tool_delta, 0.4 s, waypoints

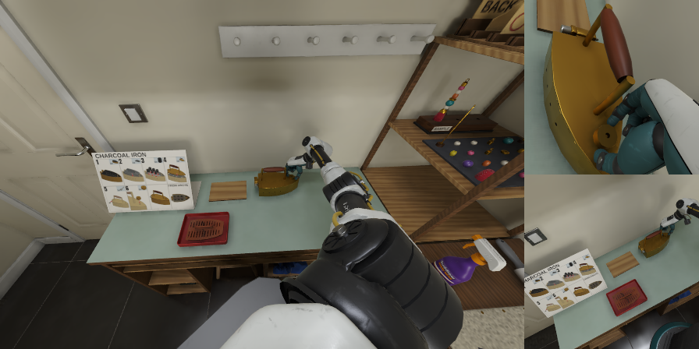R 156 671 639, -4 100 -6, -87 0 50, 18, tips 15 24 124, 15 70 125, 6 43 74, -10 40 66, -21 39 60. Base. Camera 761, 0 72 70, 100 0 0

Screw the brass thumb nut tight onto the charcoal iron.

R501500501500500500493t500505500i500495500m500500500r500500500l500500500 B500500500
